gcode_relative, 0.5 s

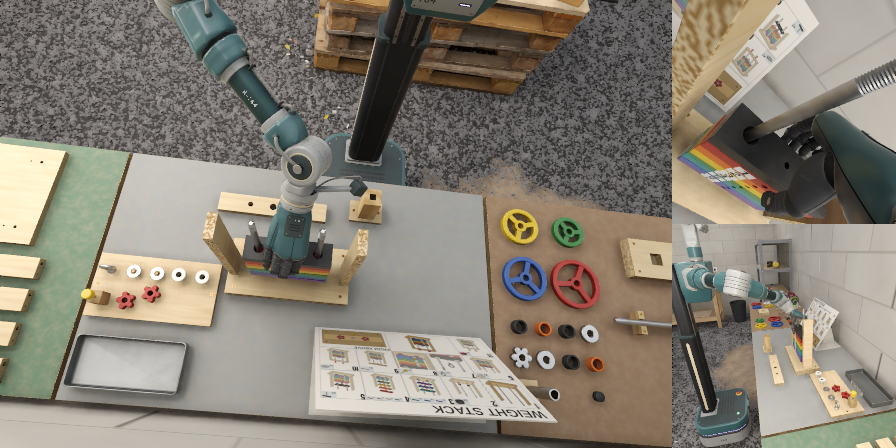R 591 -239 203, 1 -19 -98, 100 2 0, 61, tips 15 9 125, 21 85 126, 4 84 126, -12 85 122, -28 86 110. Base. Camera 792 -202 933, -35 7 -93, -8 99 10

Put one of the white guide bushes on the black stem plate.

G91 G1 X0.6 Y0.5 Z88.7 A0.0 B0.0 C0.0 S58.9
M100 (thumb) 0.0 1.1 0.0
